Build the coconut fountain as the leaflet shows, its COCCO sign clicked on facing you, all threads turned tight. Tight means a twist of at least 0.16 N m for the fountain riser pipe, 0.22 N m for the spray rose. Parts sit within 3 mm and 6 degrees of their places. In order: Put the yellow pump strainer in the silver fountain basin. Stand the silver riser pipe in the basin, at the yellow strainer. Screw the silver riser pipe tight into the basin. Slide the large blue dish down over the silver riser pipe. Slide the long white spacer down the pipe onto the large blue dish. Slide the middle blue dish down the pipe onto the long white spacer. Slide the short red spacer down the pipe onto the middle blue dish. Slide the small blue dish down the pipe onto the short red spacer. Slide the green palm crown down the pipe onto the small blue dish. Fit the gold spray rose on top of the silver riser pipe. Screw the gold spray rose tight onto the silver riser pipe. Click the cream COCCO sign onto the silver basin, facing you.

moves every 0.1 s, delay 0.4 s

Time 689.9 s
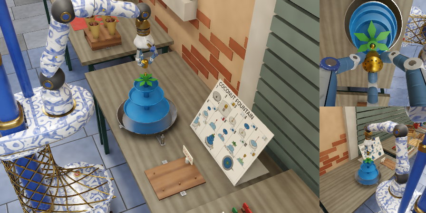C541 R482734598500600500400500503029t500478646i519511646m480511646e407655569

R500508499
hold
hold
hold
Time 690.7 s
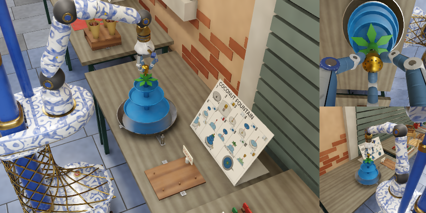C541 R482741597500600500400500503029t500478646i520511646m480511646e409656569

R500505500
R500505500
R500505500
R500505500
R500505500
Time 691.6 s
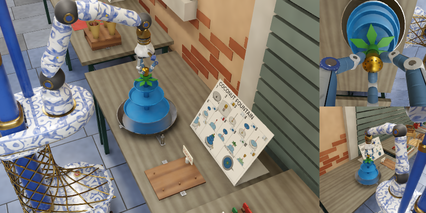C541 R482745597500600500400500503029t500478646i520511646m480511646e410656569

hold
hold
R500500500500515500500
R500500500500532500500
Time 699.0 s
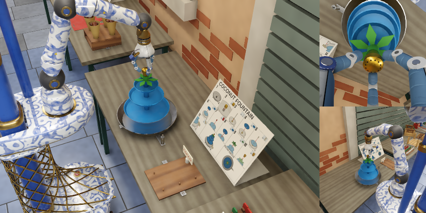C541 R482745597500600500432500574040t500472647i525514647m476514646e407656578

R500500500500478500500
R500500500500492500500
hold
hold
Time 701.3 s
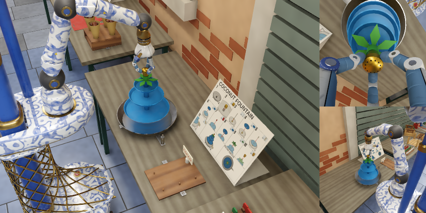C541 R482745597500600500464500593029t500478646i520511646m480512646e407656579

R500499500500558500500e498500508
R500499500500557500500
R500499500500557499500
R500499499500558499500
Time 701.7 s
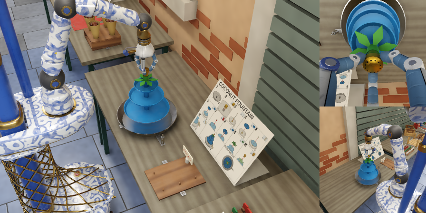C541 R482745597500600500548500588029t500478646i520511646m481512646e407656581

R500499500501558500500
R500499500501557500500
R500499500500557500500
R500499500500558499500
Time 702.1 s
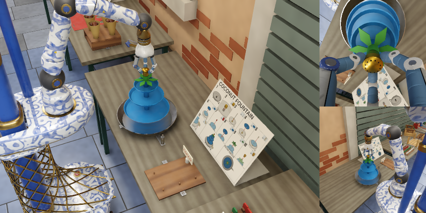C541 R482745597500600499595500532029t500478646i520511646m480512646e406656583

R500499500500558499500
R500499500500557500500i478490488m519487489
R500499500500557500500e498502510
R500499500500558499500
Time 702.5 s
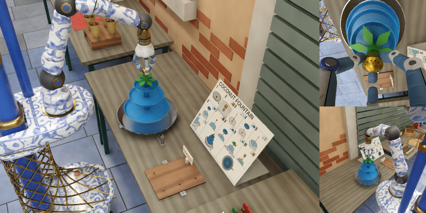C541 R482745597500600500579500439029t500478646i520511646m480512646e406656586

R500499499500558499500
R500499499501557500500
R500499500500557500500
R500499500500558500500
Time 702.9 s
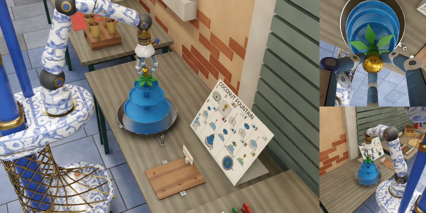C541 R482745597500600500505500400029t500478646i520511646m480511646e405657589

R500499500500558499500e497504514
R500499500500556500500
R499499500500549500500
R500500500500539500500e498507519
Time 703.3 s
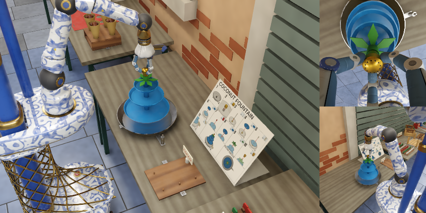C541 R482745597499600500435500424029t500478646i520511646m480511646e405658593

R500499500500522500500
hold
hold
hold
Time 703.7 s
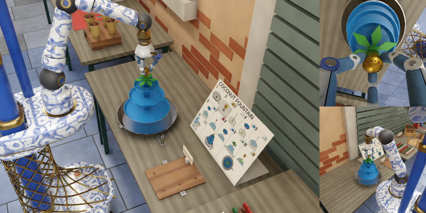C541 R482745597500600500400500490029t500478646i519511646m480511646e404661600

hold
hold
hold
R500498500i479489489m520488489
hold
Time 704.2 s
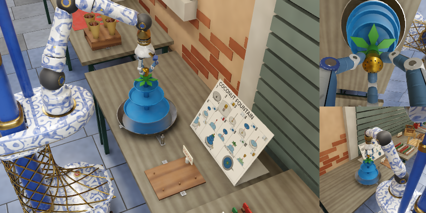C541 R482745597500600500400500492029t500478646i519512646m480511646e404661602

hold
Rt500508497i489494495m511494495e499502505
R499497500t500499500i499500500m500499500
Ri501500500m499500500
Rt500499500i501501500m499501500
Rt500499499i501501499m499501499
R500500500500498500500t500498499i502501499m498501499
R500500499500485500500t500498500m498501500
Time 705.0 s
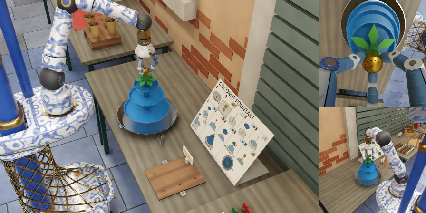C541 R482745597500600500400500492032t500476646i521512647m479512647e403662603

R500500499499469500500i502501500
R500500500499456500500t500499501m499501501
R500499500500447500500t500499500m499501500
R500499500500443500500t500499500m499501500
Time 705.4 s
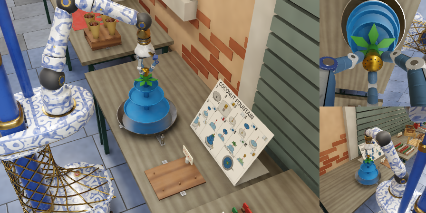C541 R482745597500600500401500483036t500474646i523513646m477513646e403661602

R500500500500443500500i501501500
R500500500500443500500
R500500500500443500500
R500500500500443500500
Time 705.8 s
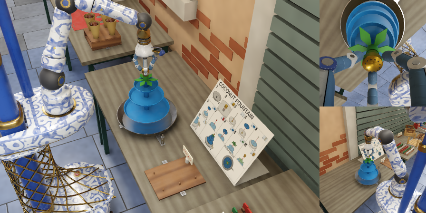C541 R482745597500600500440500420039t500472646i524514646m476514646e404659595

R500500500499442500500
R500500500499442500500
R500499500500443501500
R500500499500443501500
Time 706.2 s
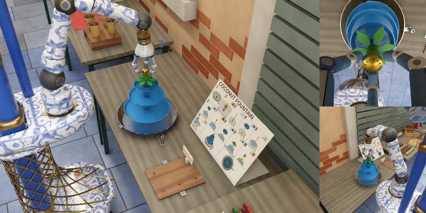C541 R482745597500600500510500401040t500472646i524515646m475514646e405657590

R501500500500443500500
R500500500500443500500
R500499500499443500500e500500498
R500500500499443500500
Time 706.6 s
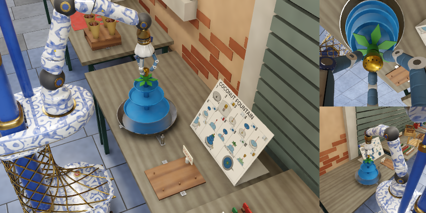C541 R482745597500600500588500453040t500472646i525515646m475514646e406657586

R500500500500442500500
R500500499500442501500
R500500500499443501500
R500500500499443500500
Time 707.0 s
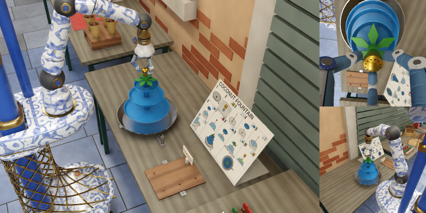C541 R482745598500600499593500536040t500472646i525515646m475514646e406656585

R500500500500443500500
R500500500500443500500
R500500500499442500500
R500500500499442500500
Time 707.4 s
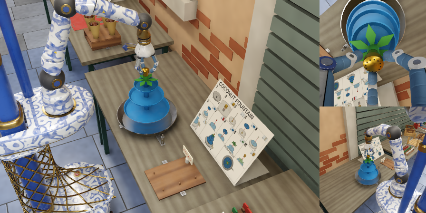C541 R482745597500600499533501594040t500472646i525515646m475514646e406656582

R500499500500443500500
R500499500500443500500
R500500500499444500500
R500500500499451500500
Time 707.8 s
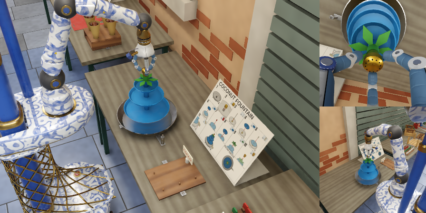C541 R482745597500600499459501591040t500472646i525515646m475514646e407656580

R500500500500461501500
R500500499500478501500
R500500500500492500500
hold
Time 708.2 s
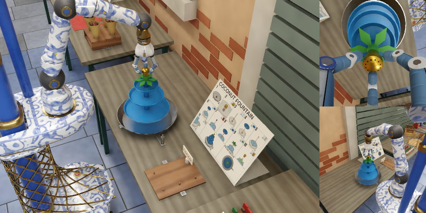C541 R482745597500600500403500523040t500472646i525515646m475514646e407656578

hold
Rt500502500i499499500m502499500
Rt500504500i497498500m504498500
Rt500504500m504498500
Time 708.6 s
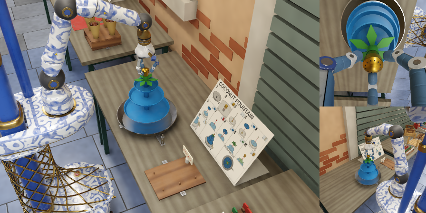C541 R482745597500600500400500503040t500472646i525515646m475514646e408656577

Rt500504500i497498500m504498500
Rt500504500i497498500m504498500
Rt500499500i497498500m500500499
Rt500503499i497498499m505497498
Rt500510496i489493495m513492494
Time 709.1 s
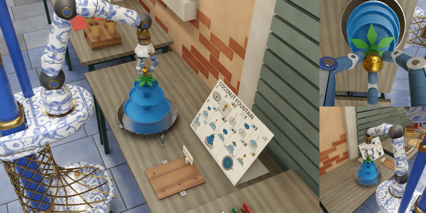C541 R482745597500600500400500503032t500476647i521513646m479512647e408656577

Rt500513495i486492493m517491493
Ri486492493
R500500499500503500500m515491493
R500500499500516500500
R500500499500531500500
R500500500500544500500
R500500500500553500500t500512495i485492493m516490492
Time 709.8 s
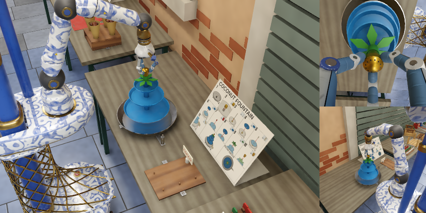C541 R482745597500600500400500504029t500478646i520512646m480512646e408656577

R500500500501557500500t500514494i483491492m517489491
R500500500501558499500t500515493i481490490m519488489e497500507
R500500500500557500500t500516492i480489489m520487488
R500500500500557500500
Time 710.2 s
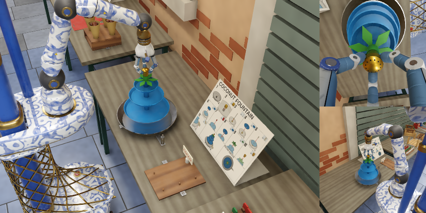C541 R482745597500600500415500552029t500478646i520511646m480512646e407656579

R500500500500558500500
R500499500500558500500
R500499500501557500500
R500500500501557499500
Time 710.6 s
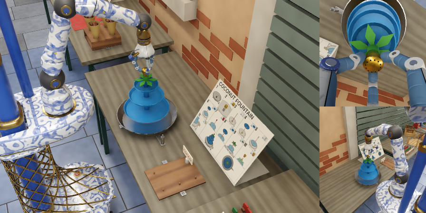C541 R482745597500600500495500600029t500478646i520511646m481512646e407656581

R500500500500558499500t500516493i479490489m519487489
R500499500500558500500
R500499500501557500500
R500500500501557500500e498501509
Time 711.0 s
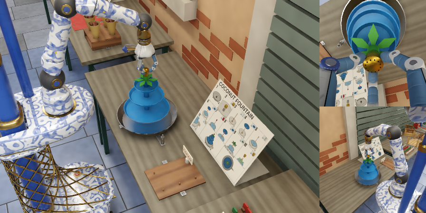C541 R482745597500600500573500569029t500478646i520511646m481511646e406656583

R500500500500558500500
R501500500500558500500
R501500499500557499500
R500500500500557499500
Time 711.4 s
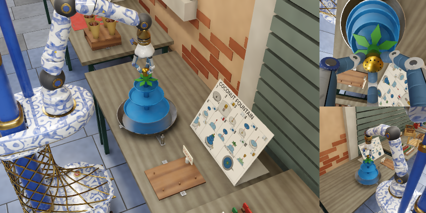C541 R482745597499600500599501489029t500478646i520511646m481511646e406657586

R500500500500558499500
R500500500500558500500
R500500499500557500500
R500500499500557500500e498503513
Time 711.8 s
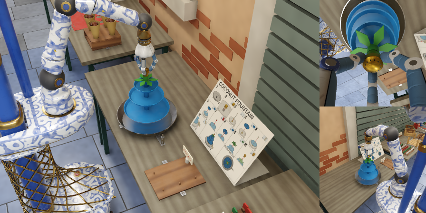C541 R482745597500600500556500417029t500478646i520511646m480511646e405657589

R500500499500558499500
R500500500500558499500
R500500499500557500500
R500500499500556500500
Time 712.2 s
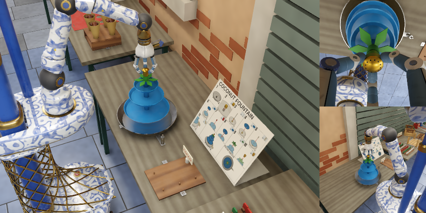C541 R482745597499600500474500404029t500478646i520511646m480511646e405658593

R500500500500549500500
R499500500500539500500e498508519
R500500500500522500500
Rt500515494i482492491m518489491
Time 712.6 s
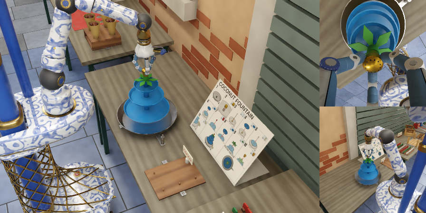C541 R482745597500600500415500448029t500478646i520511646m480511646e404660599

R500500499500501500500t500511496i486494494m513491494
Rt500513494i484493492m516490492
Rt500511496i487494494m513492494
R500499500t500504498i495498498m505497498e500503505
